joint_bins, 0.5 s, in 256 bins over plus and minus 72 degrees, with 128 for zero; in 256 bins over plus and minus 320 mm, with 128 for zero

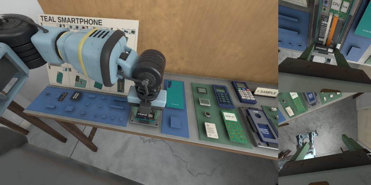R joints 63 131 -5 124 136 -93 22, 286 -408 286, 0 0 -100, 0 -100 0, 110. L joints 129 24 -98 114 -88 83 -85, 430 59 36, 1 1 -100, 10 -99 -1, 66. Torso joints 324. Base. Head 16 50. Camera 214 21 417, 62 18 -77, 28 -96 0

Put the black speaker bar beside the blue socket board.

128 128 128 128 128 128 128 255 127 128 128 128 127 128 128 163 128 128 128 128 128 128
